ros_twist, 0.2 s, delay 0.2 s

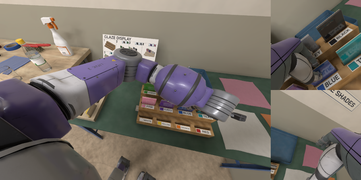R 502 -288 541, 0 0 -100, 100 0 0, 96, tips 15 -12 123, 21 106 124, 4 106 125, -13 107 122. L 457 -100 133, 3 -1 -100, -98 -19 -3, 4, tips 15 -36 125, 21 -55 126, 3 -54 125, -12 -53 121. Base. Head 28 52. Camera 138 35 543, 54 29 -79, 47 -88 0

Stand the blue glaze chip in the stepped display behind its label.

right_twist: {linear: {x: 0.000, y: 0.000, z: 0.000}, angular: {x: 0.00, y: 0.00, z: 0.00}}
right_gripper: {position: 0.096}
right_thumb: {thumb_x: 0.000, thumb_y: 0.000, thumb_z: 0.000}
right_index: {index_x: 0.000, index_y: 0.000, index_z: 0.000}
right_middle: {middle_x: 0.000, middle_y: 0.000, middle_z: 0.000}
right_ring: {ring_x: 0.000, ring_y: 0.000, ring_z: 0.000}
left_twist: {linear: {x: -0.002, y: 0.000, z: 0.005}, angular: {x: 0.00, y: 0.00, z: 0.00}}
left_gripper: {position: 0.010}
left_thumb: {thumb_x: -0.002, thumb_y: 0.015, thumb_z: 0.002}
left_index: {index_x: -0.001, index_y: -0.011, index_z: 0.000}
left_middle: {middle_x: 0.000, middle_y: -0.005, middle_z: 0.000}
left_ring: {ring_x: 0.000, ring_y: -0.008, ring_z: 0.000}
cmd_vel: {linear: {x: 0.000, y: 0.000}, angular: {z: 0.00}}
head: {pan: 0.00, tilt: 0.00}
